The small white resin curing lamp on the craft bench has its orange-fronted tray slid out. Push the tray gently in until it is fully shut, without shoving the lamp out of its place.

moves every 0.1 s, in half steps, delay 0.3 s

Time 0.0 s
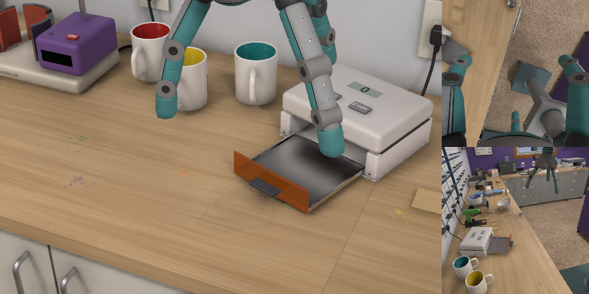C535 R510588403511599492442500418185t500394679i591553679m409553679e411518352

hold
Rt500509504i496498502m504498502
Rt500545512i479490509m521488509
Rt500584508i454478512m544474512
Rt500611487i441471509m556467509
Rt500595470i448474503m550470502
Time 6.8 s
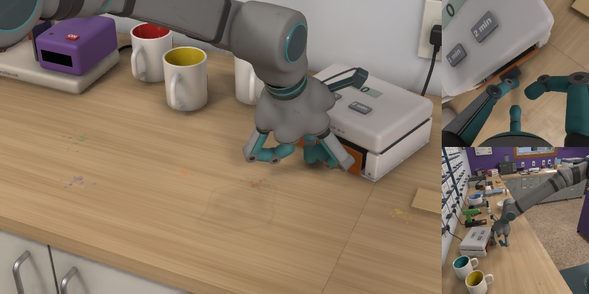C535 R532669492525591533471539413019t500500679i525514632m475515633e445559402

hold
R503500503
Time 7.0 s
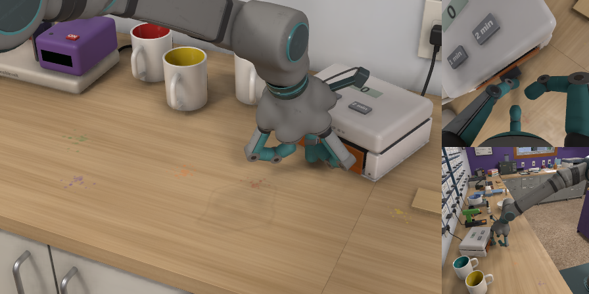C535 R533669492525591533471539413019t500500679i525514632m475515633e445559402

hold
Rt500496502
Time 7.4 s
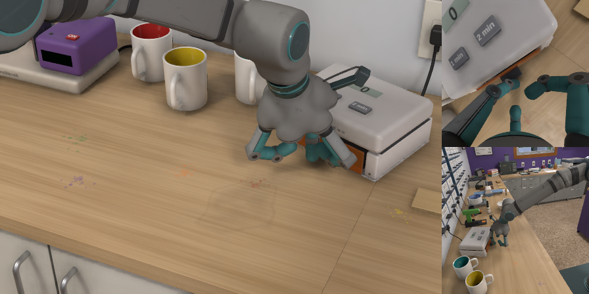C535 R533669493525591533471539413020t500502678i525514632m475515633e445560403

R489496488t500495503
R474492475
R463478463500500502500t500500501
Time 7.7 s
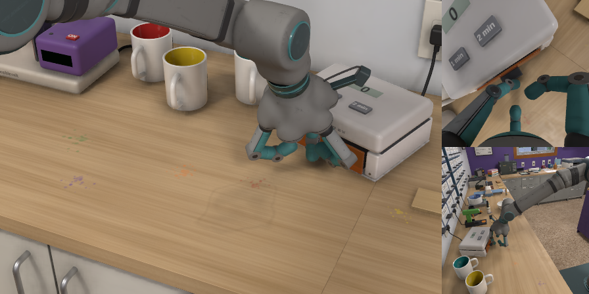C535 R533669493525591533471540413020t500502678i525514632m475515633e445560403

R458462456499500504500t500502499
R458440456
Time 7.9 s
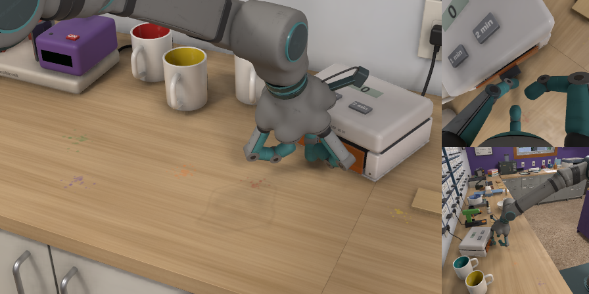C535 R532669491525591533471540413021t500498680i525514632m475515633e445558402

R461430462497500503500t500502499
R471430470
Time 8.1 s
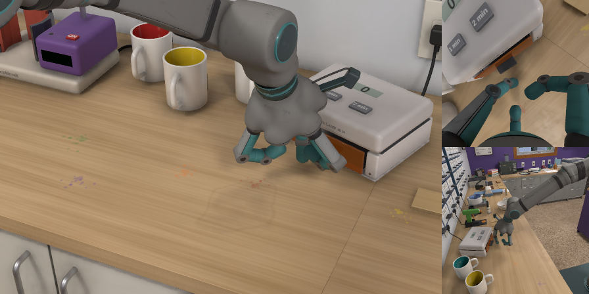C535 R527666487525591533471540413021t500498680i525514632m475515633e442554399

R479438478497500505500
R487456487
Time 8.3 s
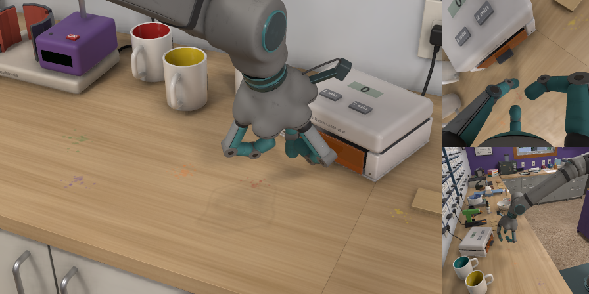C535 R523659482524591533471540413020t500499679i525514632m475515633e438547394

R494472491
R497488497
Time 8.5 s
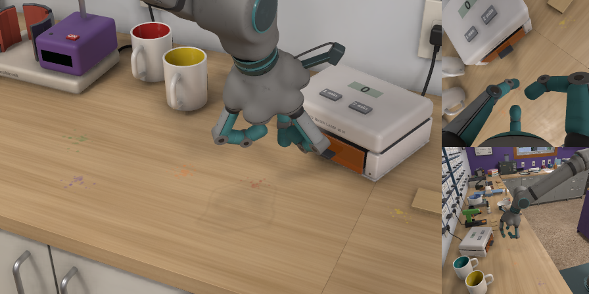C535 R520651479524591533471539413019t500500679i525514632m475515633e435541390

R500494500
hold
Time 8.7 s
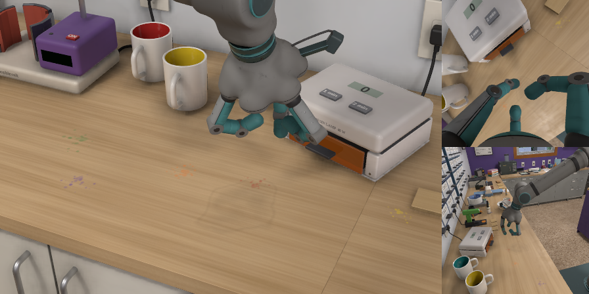C535 R518647478523592532470538412019t500500679i525514632m475515633e433539387

hold
hold
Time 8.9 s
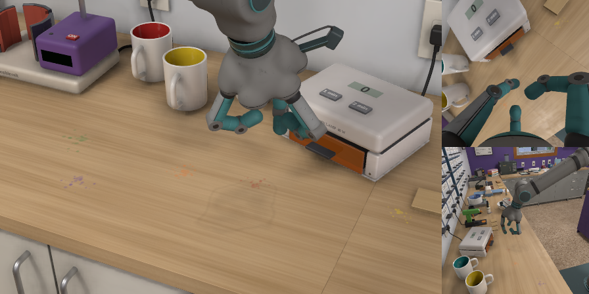C535 R518646478522592532470538412019t500500679i525514632m475515633e432538386

hold
hold
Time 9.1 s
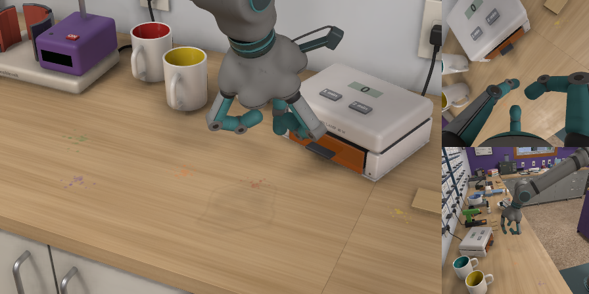C535 R518646478522592532470537412019t500500679i525514632m475515633e433538387

hold
hold
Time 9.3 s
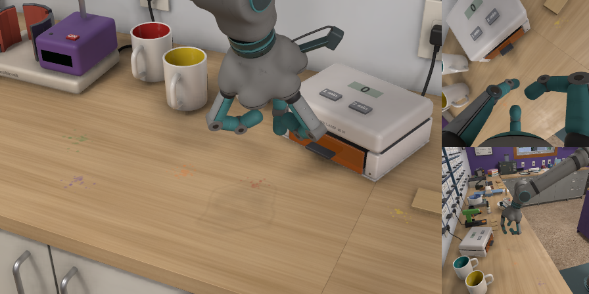C535 R518646478522592532470537412019t500500679i525514632m475515633e433538387

hold
hold
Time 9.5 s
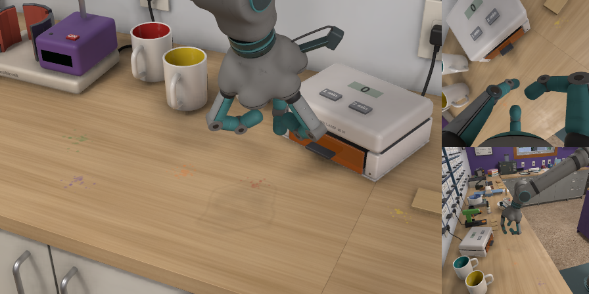C535 R518646478522592532470537412019t500500679i525514632m475515633e433538387

hold
hold
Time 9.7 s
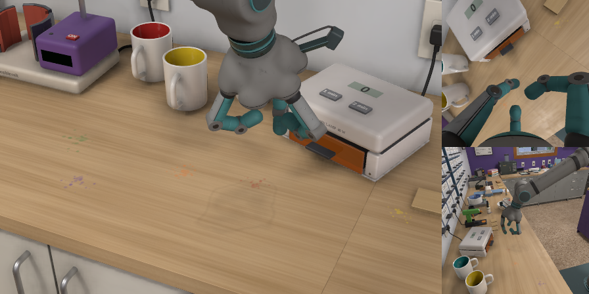C535 R518646478522592532470537412019t500500679i525514632m475515633e433538387

done
